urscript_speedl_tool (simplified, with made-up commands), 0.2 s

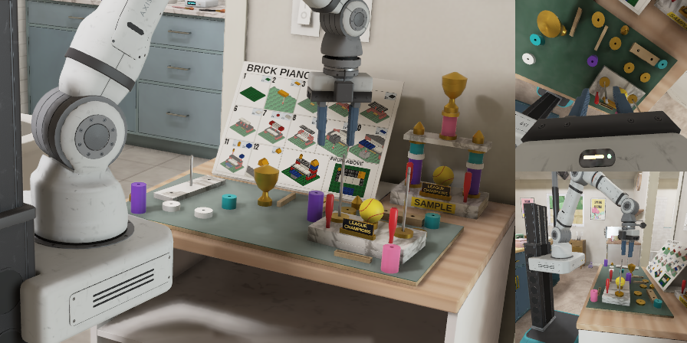R 164 383 1538, 1 100 0, 99 -1 12, 44. Base. Camera 568, 1 28 96, 100 -5 0

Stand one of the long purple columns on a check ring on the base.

speedl(in_tool([0.127, -0.063, 0.148, 0.00, 0.00, 0.00]), a=5)
rq_move(154)
set_base([0.000, 0.000, 0.00])
